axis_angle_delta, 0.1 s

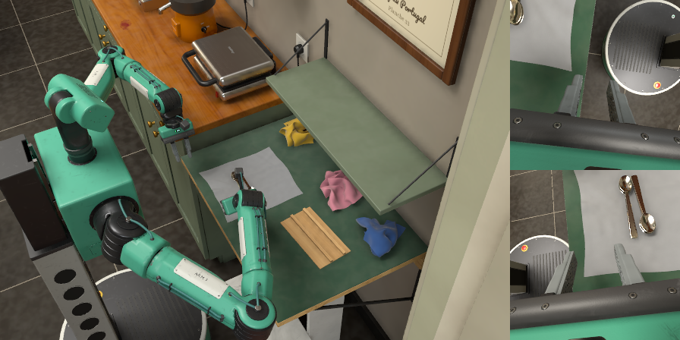R 440 -97 81, 1 70 -71, 100 -2 0, 50. L 372 158 100, -1 -34 -94, -100 2 1, 33. Base. Camera 25 -1251 1504, 28 63 -72, 89 -45 -5

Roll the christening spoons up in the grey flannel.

right position: 0.1 1.2 -0.9; rotation: 0.41 0.60 0.68 0.1; gripper: 4.4
left position: 3.9 -2.6 -1.8; rotation: 1.00 -0.02 -0.01 6.5; gripper: 3.4
base: 0.0 0.0 0.0
